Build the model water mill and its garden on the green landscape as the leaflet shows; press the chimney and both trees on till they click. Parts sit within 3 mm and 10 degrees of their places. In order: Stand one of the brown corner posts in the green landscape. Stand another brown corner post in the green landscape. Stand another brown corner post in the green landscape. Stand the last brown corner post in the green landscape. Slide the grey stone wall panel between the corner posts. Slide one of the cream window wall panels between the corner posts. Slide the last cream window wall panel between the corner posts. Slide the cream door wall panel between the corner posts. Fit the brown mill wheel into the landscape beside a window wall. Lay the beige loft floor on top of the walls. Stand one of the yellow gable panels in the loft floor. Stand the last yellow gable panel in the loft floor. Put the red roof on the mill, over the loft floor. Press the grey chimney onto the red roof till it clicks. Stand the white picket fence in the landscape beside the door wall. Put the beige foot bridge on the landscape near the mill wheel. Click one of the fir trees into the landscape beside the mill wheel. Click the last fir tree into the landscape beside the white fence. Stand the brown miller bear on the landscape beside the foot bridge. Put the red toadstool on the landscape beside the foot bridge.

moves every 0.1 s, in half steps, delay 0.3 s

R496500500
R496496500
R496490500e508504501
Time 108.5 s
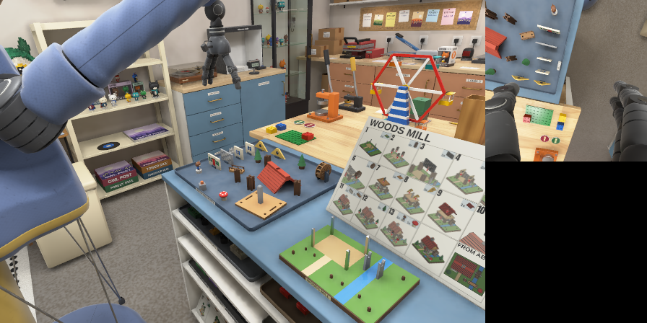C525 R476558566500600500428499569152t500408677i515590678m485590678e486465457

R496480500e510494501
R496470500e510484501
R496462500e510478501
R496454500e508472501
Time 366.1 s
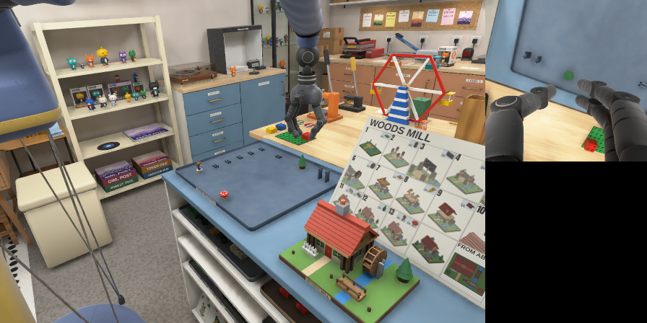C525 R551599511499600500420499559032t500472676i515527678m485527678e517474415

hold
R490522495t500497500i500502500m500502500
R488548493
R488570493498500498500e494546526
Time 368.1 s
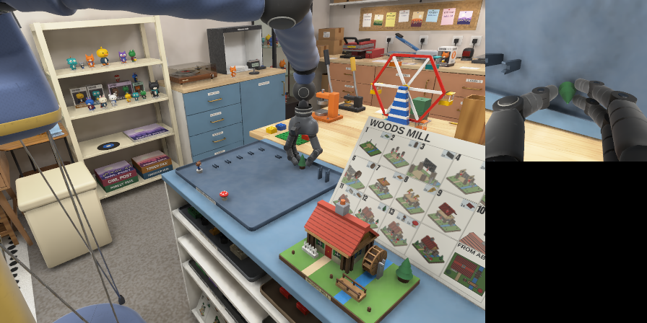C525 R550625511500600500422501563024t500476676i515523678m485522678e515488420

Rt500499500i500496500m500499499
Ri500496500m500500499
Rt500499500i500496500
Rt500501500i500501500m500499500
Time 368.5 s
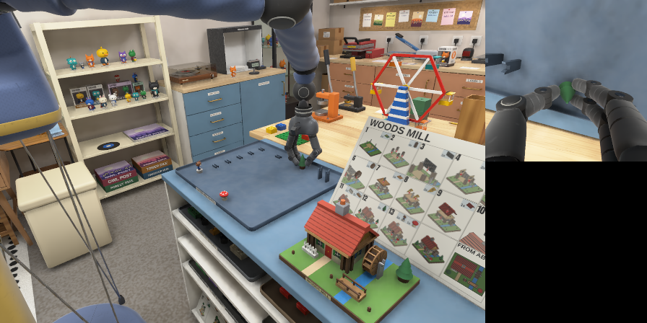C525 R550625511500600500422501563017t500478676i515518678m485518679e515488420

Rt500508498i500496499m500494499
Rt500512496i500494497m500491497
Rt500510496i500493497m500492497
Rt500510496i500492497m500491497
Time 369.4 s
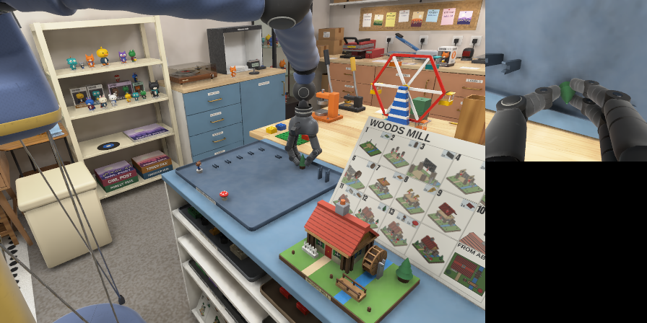C525 R550625511500600500422501563013t500480676i515515677m485516678e515488420

R496494500t500514495m500488496
R496474500i500489496m500488495
R496450498t500515494
R495424488m500487495
R490408473
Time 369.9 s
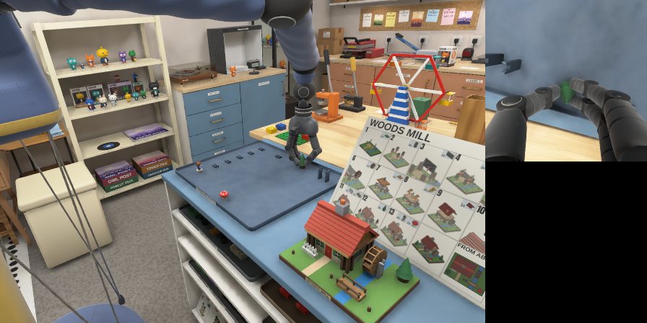C525 R550625511500600500422501563013t500480676i515515677m485516678e515487420

R485410449t500516493i500488495e502462446
R481428423500500502500t500517493i500487495m500486494
R476454404
R473476394500500502500
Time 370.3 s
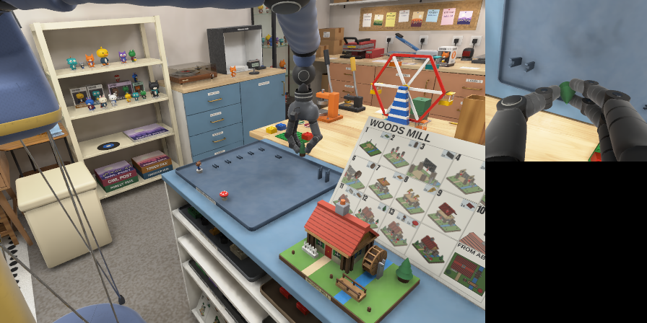C525 R549608508501600500422501563012t500480676i515515677m485516678e516481413

R473492392
R473498390
R471502392e482504413
R471502392500500504500e478502412
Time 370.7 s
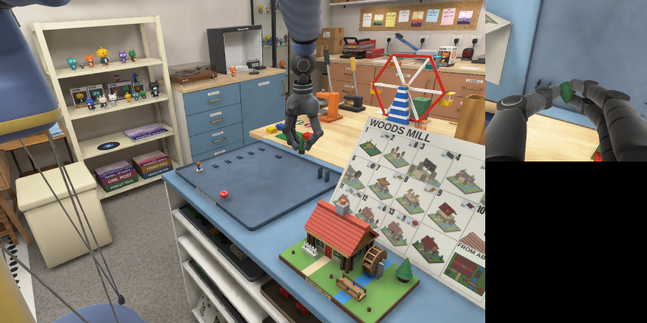C525 R545599488501600501422500563012t500480676i515514677m485515677e515475392

R473502392e472506410
R473500390e468506410
R471502390500502502500e466506414
R471504390e460506411
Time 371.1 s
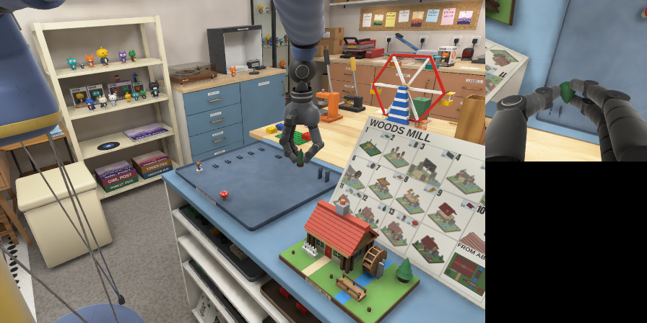C525 R540600465500600501422499563012t500480676i515514677m485515677e511474369

R473502392
R473502392500500502500
R473502392
R473502392
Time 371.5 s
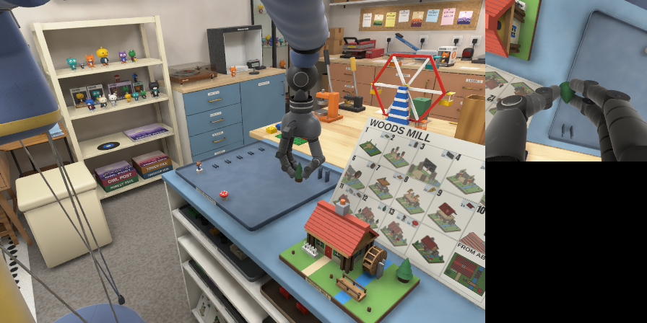C525 R534601441499600502422499563012t500480676i515514677m485515677e502474347

R473504392
R471508392500500502500
R471516394
R474528402
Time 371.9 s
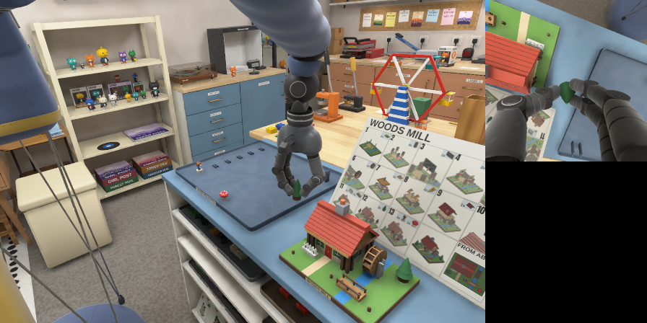C525 R530601419499600502422498563012t500480676i515514677m485515677e489475327

R481550429
R489566459
R495564484
R496548498
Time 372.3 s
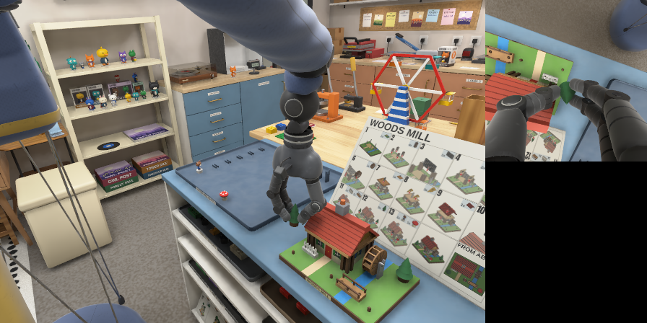C525 R524606397498600502422497563012t500480676i515514677m485515677e476474311

R496524500
hold
hold
hold
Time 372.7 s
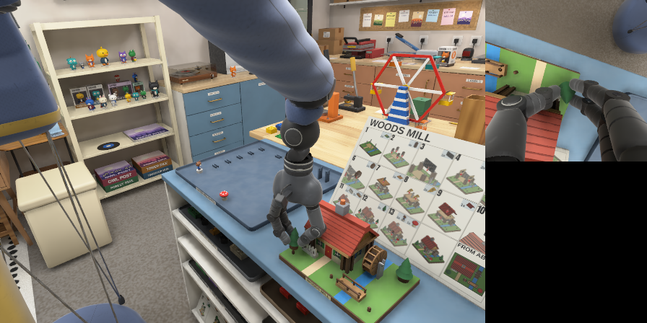C525 R524617394498600502422497563012t500480676i515514677m485515677e476474312

hold
hold
R498498504
R498498504
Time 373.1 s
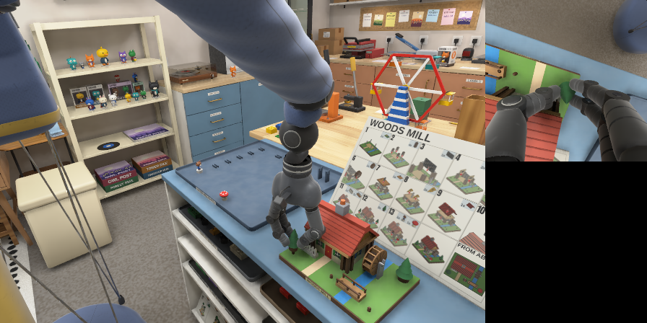C525 R524618393498600502422497563012t500480676i515514677m485515677e476474312

hold
hold
hold
R494500502500500498500
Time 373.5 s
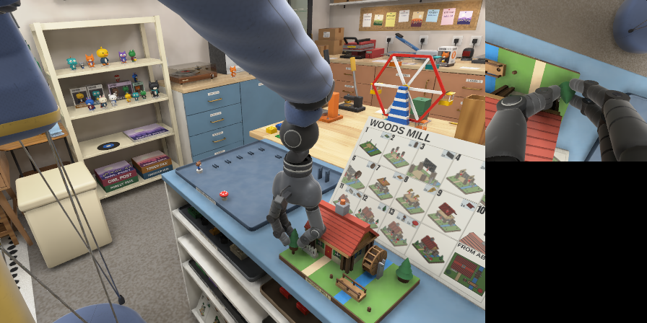C525 R524618394498600502422497563012t500480676i515514677m485515677e476474312

R492502501498500494500
R492504501
R496506500
R498510500
R498510500
R496510500
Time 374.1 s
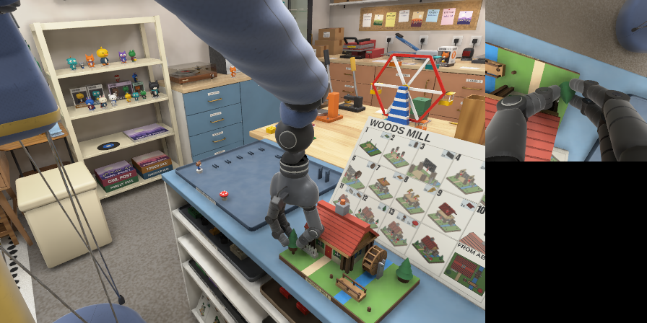C525 R523619394501600501422500563012t500480676i515514677m485515677e476474312

R496512502
R496512502
R496510502
R498496502
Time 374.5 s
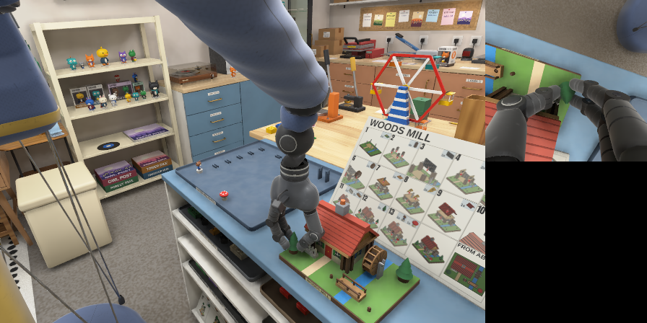C525 R524621394501600501422500563012t500480676i515514677m485515677e477475313

R498496502
hold
hold
hold
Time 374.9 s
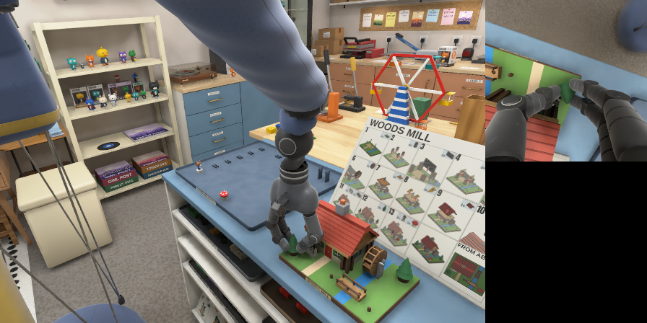C525 R523622394501600501422500563012t500480676i515514677m485515677e478475313

hold
R496500502
R494504502500502500500
R494510502
R494512502
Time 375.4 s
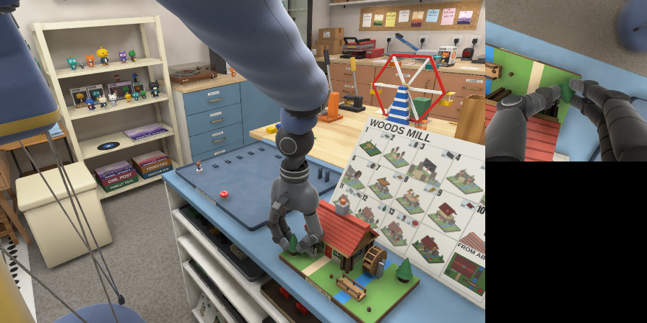C525 R524622394501600501422500563012t500480676i515514677m485515677e478475313

R498498500
hold
hold
R496498502
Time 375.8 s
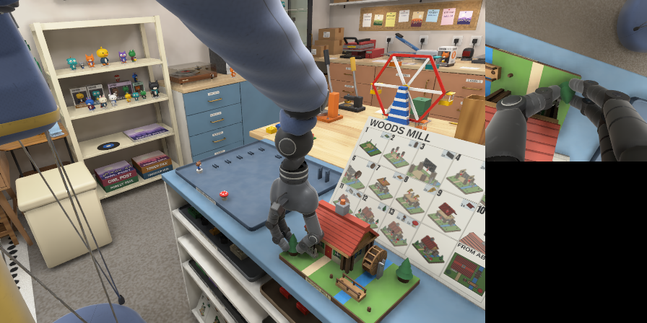C525 R523622394501600501423500564011t500480675i515514677m485515677e478475313

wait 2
Rt500514494i500490496m500488495
Rt500506498i500496499m500495498
Rt500499500i500501500m500501500
Rt500498500i500502500m500502500
Rt500497500i500503500m500503500
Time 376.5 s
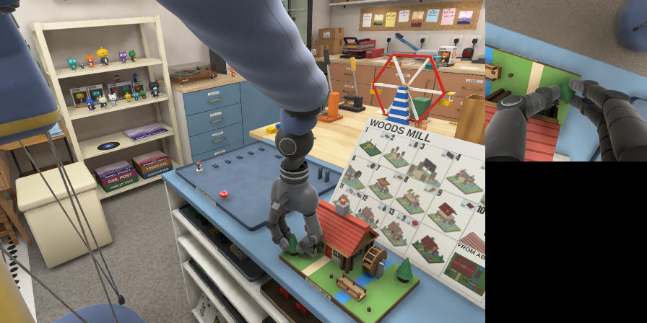C525 R523622394501600501423500564013t500479676i515514677m485516677e478475313

Rt500497500i500504500m500504500
Rt500493500i500511500m500510500
Ri500512501
Rt500497501i500508501m500506501
Ri500503501
hold
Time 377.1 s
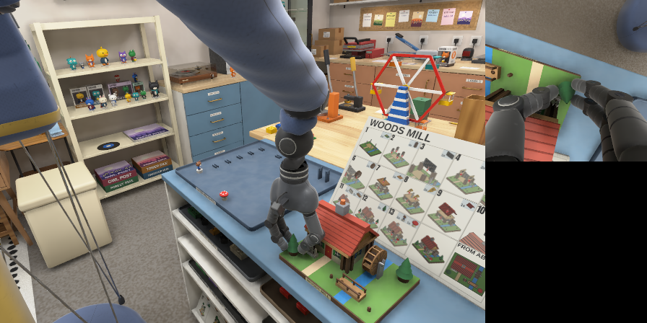C525 R523622394501600501423500564023t500475676i515520677m485520677e478475313

R496480502
R496456502
R493430508500496500500
R485420517500492500500
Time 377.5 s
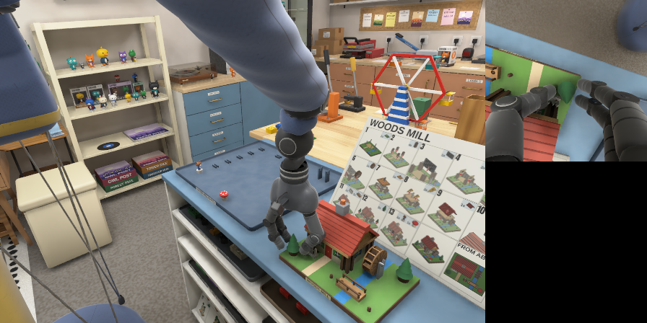C525 R523622394501600501423500564033t500471677i515528678m485527678e478475313

R469438544500484500500
R453470575500474500500
R444492596500466500500
R439498598502460500500
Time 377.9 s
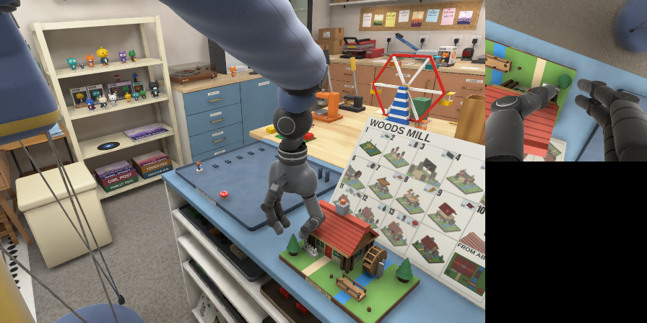C525 R523612395501600501422500562033t500472677i515527678m485527678e474473309

R438498596502458500500
R438498594502456500500
R438498594504454500500
R438498596504450500500e553512574
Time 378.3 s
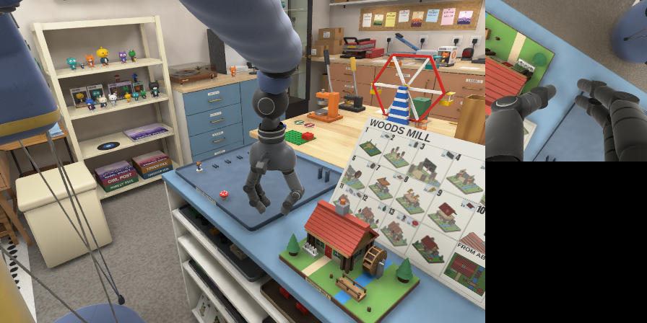C525 R512606413501600502409500542033t500472677i515527678m485527678e481474317

R440498596504450500500e553510580
R442498596504448500500e551512584
R440500594504448502500
R440498596504446502500
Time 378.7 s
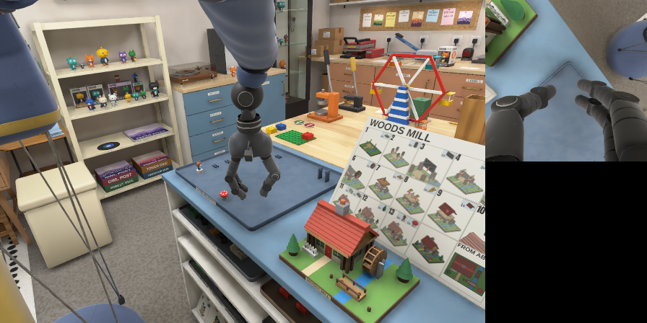C525 R500606433500600505400500509033t500472677i515527678m485527678e491478330

R440498596504446502500
R440500594504448502500e540512599
R440500594504448502500
R440498596504448502500
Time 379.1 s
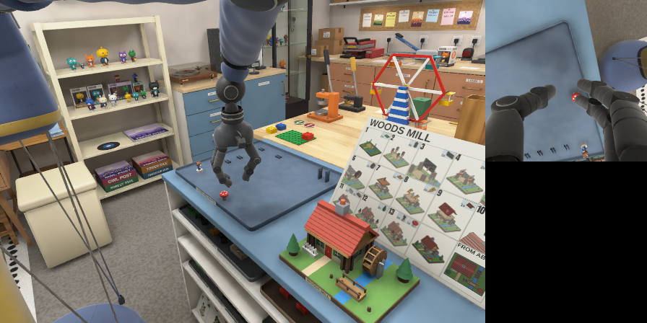C525 R488606454498600507404500471033t500472677i515527678m485527678e502480349

R438498596502448502500
R440498596502450502500
R440500596502454502500e519512609
R440500596504456502500e513508607
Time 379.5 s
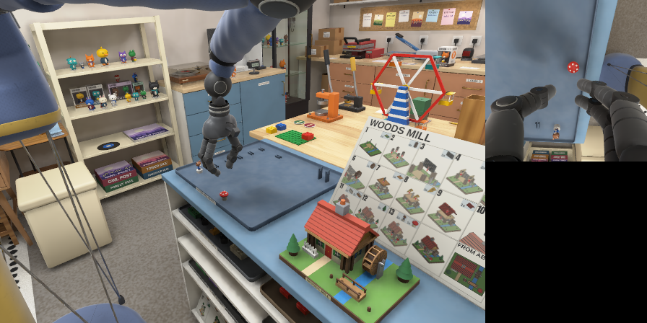C525 R476606474494600507422500437033t500472677i515527678m485527678e511483372

R440498596502456502500
R440500594502460504500
R442500590502466502500
R449504581502470502500
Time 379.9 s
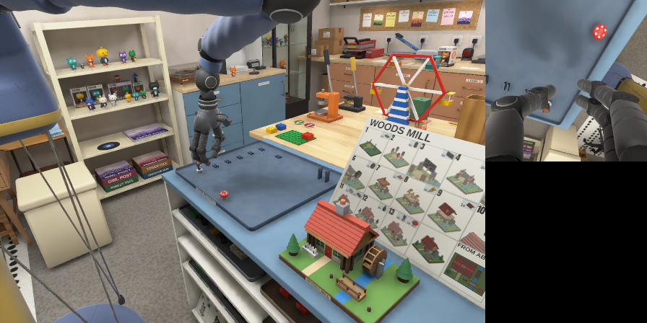C525 R465606492490599506445500416033t500472677i515527678m485527678e516485399

R460510559500478502500e494512562
R474516536500486500500e494514538
R487512517502494500500e498510506
hold
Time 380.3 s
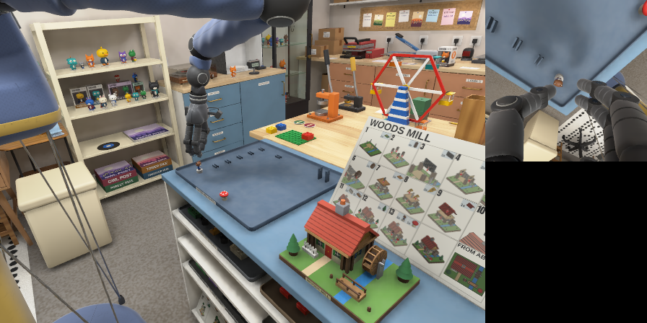C525 R452606513487599503473500404033t500472677i515527678m485527678e515487424

hold
hold
hold
hold
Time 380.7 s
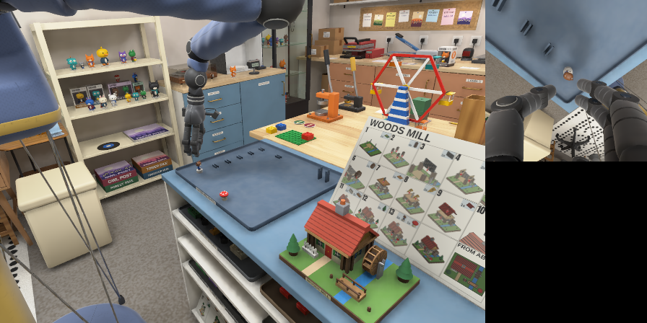C525 R449609518486599503479500402033t500472677i515527678m485527678e514488431

hold
R494500498
hold
hold
hold
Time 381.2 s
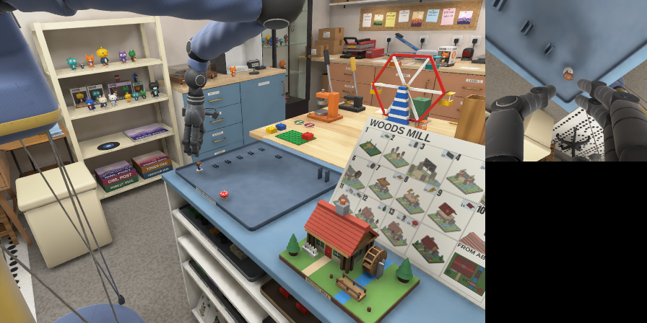C525 R449609518486599503479500402033t500472677i515527678m485527678e514488431

R500516500500504500500i500499500
R504534498500508500500
R506548498500510498500
R504552498500510498500
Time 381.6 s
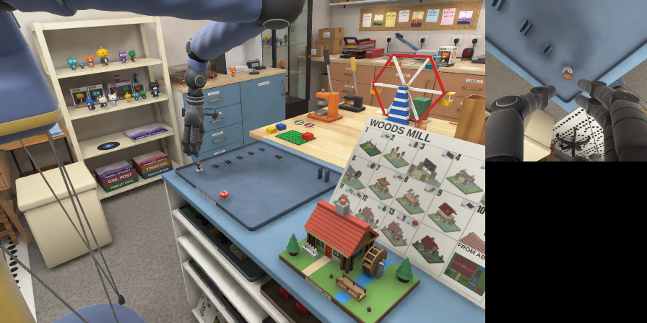C525 R449609518486599503479500402033t500472677i515527678m485527678e514488431

R500548498
R498534500
R496518500
hold
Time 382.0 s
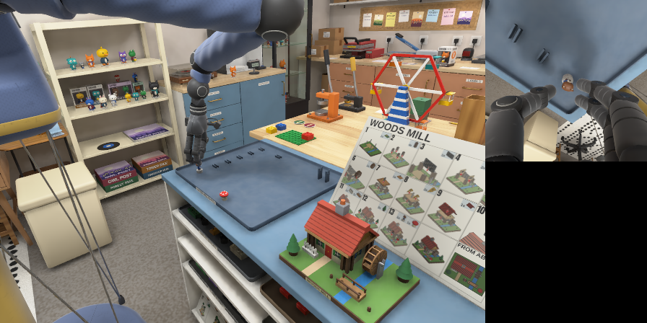C525 R451619517487599504473500404032t500472677i515527678m485527678e513494430

hold
hold
Rt500506500i500495500m500495500
hold
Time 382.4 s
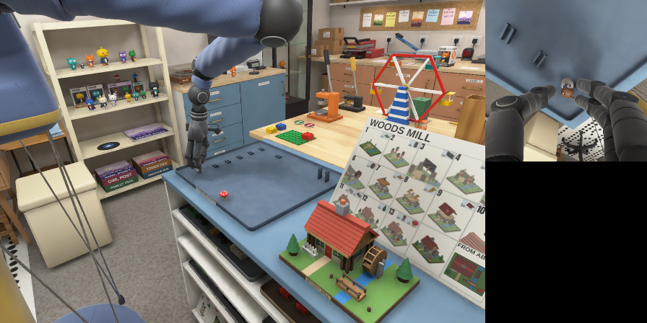C525 R451623517487599504472500404032t500472677i515526678m485527678e513497430

Rt500506500i500494500m500495500
Rt500506500i500494500m500495500
Rt500506500i500495500m500495500
Rt500506500i500494500m500495500
Rt500506500i500494500m500495500
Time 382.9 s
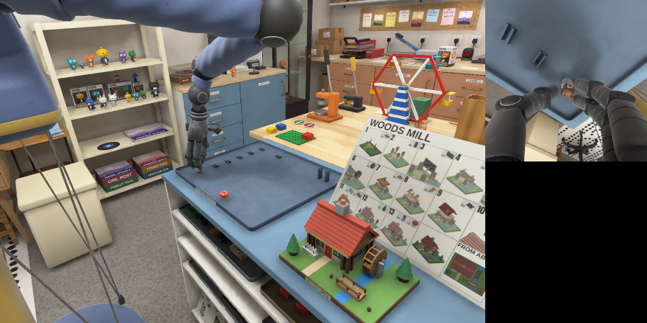C525 R451622517487599504472500404024t500477677i515523678m485523678e513497430

Rt500503500i500494500m500494500
Rt500503499i500498499m500498499
Rt500506497i500496498m500496498
Rt500510495i500494496m500494497
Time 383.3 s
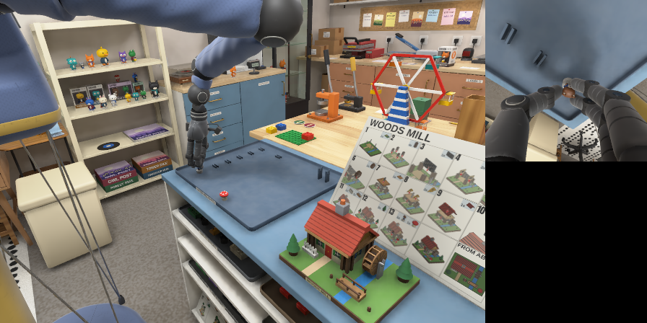C525 R451622517487599504472500404011t500483677i515516679m485517678e513497430

Rt500510495i500492497m500493497
Rt500510496m500492497
R496486500i500491497
R496462500500502500500
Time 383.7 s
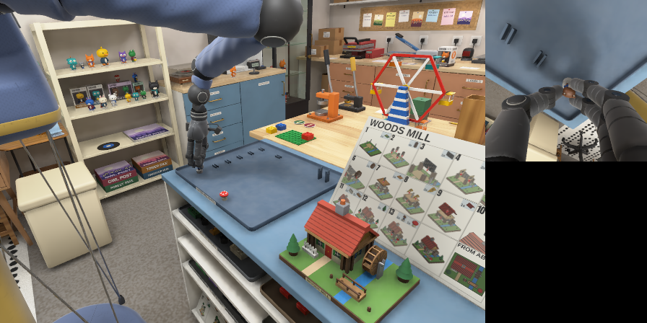C525 R451622517487599504472500404008t500485677i515515678m485516678e513497430

R502436494500508500500e508464476
R509414483498516500500
R521412459498522500500
R536426436500526500500
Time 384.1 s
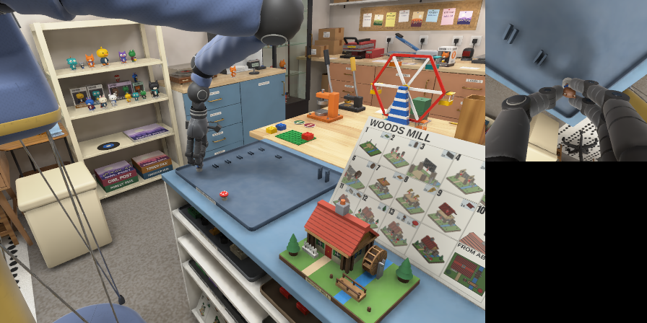C525 R451621517487599504472500404008t500485676i515515678m485516678e513495429

R547450419500528500500
R552472407498530502500e499480360
R554488405498532502500e491486359
R556496406498532500500e483494359
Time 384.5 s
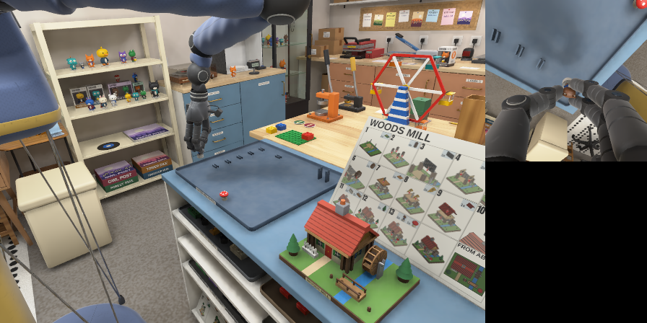C525 R456602510488599506458501409007t500485676i515515678m485515678e516485416

R556502406498534500500e477496358
R556502406500536500500e469492358
R556502406500538500500
R554500405498538500500
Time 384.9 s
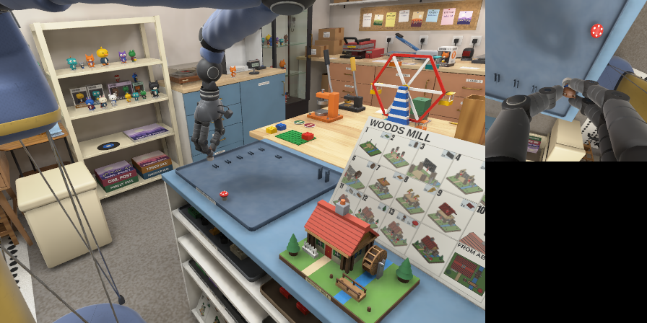C525 R466598492489599509441500419007t500485676i515515678m485515678e515481389

R552502405498538500500
R554502409498538498500
R554502409500538498500
R552502411500538500500
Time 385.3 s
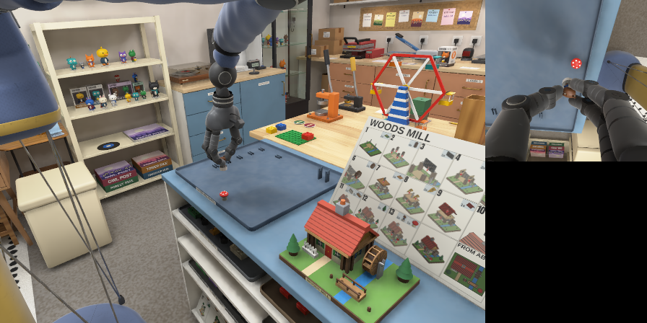C525 R481599470491599511420500440007t500485676i515515678m485515678e508479361

R552500411500538500500
R554500411498538498500
R552502409498538498500
R552502411500538500500
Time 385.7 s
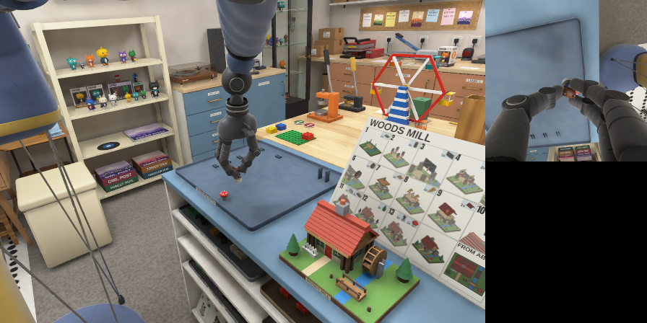C525 R491599453494599513408500461007t500485676i515515678m485515678e496478338

R554500411500538500500
R554500409500538498500
R554502405498538498500
R556500406500538498500
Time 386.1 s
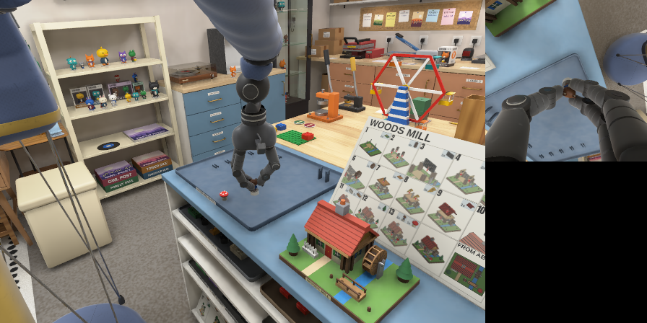C525 R505600431498599514400500492007t500485676i515515678m485515678e484475321

R558500408500536498500
R556500406500534500500
R556502408500534500500
R556502406498532498500
